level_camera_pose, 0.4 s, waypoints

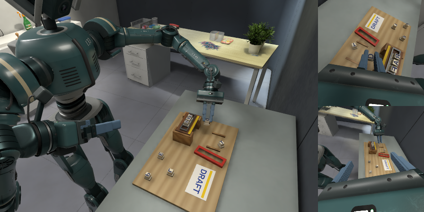R -163 332 357, 56 44 70, 82 -37 -43, 110. L 187 564 622, -17 68 -72, -98 -1 22, 17. Base. Camera 675, -2 61 79, 100 4 0
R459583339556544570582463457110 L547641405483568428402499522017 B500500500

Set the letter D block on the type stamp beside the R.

L544636405505569428400498491000
